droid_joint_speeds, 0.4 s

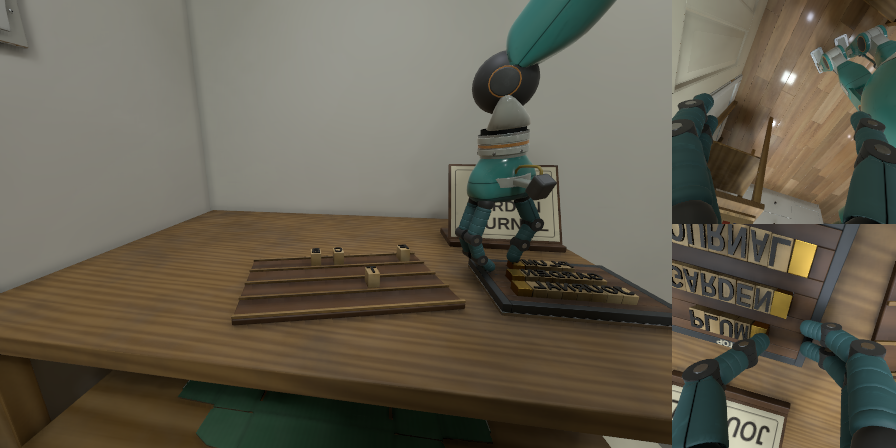R joints 14 133 -39 123 108 -41 -36, 270 -518 38, -8 -13 -99, 62 77 -15, 29, tips 0 -23 145, 12 23 147, -12 23 146. L joints -42 95 105 140 -47 109 -64, 193 342 273, 1 0 -100, -50 -87 -1, 126, tips 0 75 145, 12 -74 147, -12 -74 147. Torso joints 434. Base. Head -46 16. Camera 167 -65 198, 67 -69 -27, -72 -70 0

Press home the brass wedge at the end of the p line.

[0.65, 0.41, -0.46, 0.11, 0.52, -0.20, -0.45, 0.44, 0.000, -0.031, -0.005, 0.000, 0.022, 0.001, 0.000, 0.020, 0.000, -0.01, -0.03, -0.03, 0.01, -0.02, -0.01, -0.03, 0.00, 0.000, 0.000, 0.000, 0.000, 0.000, 0.000, 0.000, 0.000, 0.000, 0.005, 0.000, 0.000, 0.000, 0.00, 0.00]
